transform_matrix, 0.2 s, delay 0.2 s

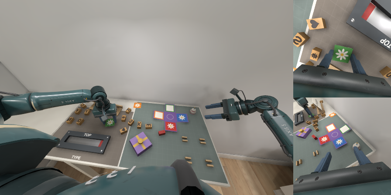R 552 -187 923, 13 78 -62, 99 -16 0, 70. L 377 341 847, 1 0 -100, -45 89 0, 54. Base. Camera 110 26 1333, 72 23 -65, 30 -95 0
right matrix: 0.099 0.987 0.129 0.552 0.611 -0.162 0.775 -0.187 0.786 0.002 -0.618 0.923; gripper: 0.070
left matrix: -0.892 -0.453 0.007 0.377 -0.453 0.892 0.003 0.341 -0.008 0.000 -1.000 0.847; gripper: 0.054
base: 0.000 0.000 0.000

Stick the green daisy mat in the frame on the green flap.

right matrix: 0.098 0.987 0.129 0.552 0.612 -0.162 0.775 -0.187 0.785 0.003 -0.619 0.923
left matrix: -0.906 -0.422 0.019 0.400 -0.422 0.906 0.006 0.308 -0.019 -0.002 -1.000 0.864; gripper: 0.052
